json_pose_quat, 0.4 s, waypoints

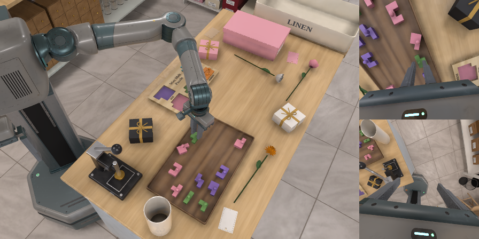R 520 2 402, 0 0 -100, 0 -100 0, 128. L 464 615 53, -1 0 -100, -96 -27 1, 24. Base. Camera 1048 244 1142, -51 25 -82, 45 89 0
{"right": {"position": [0.520, 0.002, 0.402], "rotation": [0.001, 1.000, 0.000, -0.001], "gripper": 0.128}, "left": {"position": [0.464, 0.615, 0.053], "rotation": [0.002, 0.798, -0.603, -0.002], "gripper": 0.024}, "base": [0.000, 0.000, 0.000]}

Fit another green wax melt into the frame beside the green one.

{"right": {"position": [0.520, 0.001, 0.402], "rotation": [0.000, 1.000, 0.000, 0.000]}, "left": {"position": [0.464, 0.615, 0.047], "rotation": [0.001, 0.798, -0.603, -0.002]}}
